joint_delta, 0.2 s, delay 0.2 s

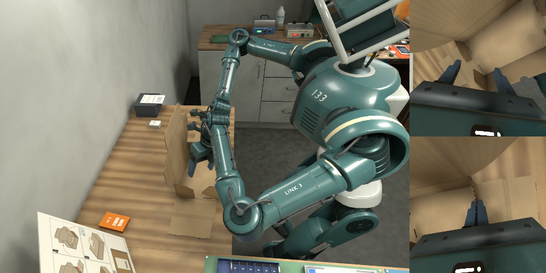R joints 97 31 -122 111 59 -61 95, 471 -123 54, 39 -2 -92, -4 -100 0, 2. L joints 67 26 -73 110 57 -102 25, 449 73 123, 27 5 -96, -73 -64 -24, 74. Torso joints 392. Base. Camera 357 690 798, 9 -76 -65, -100 -9 -4

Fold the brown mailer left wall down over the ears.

R495497498489506505492501 L502595419687408545338536 T499 B500500500
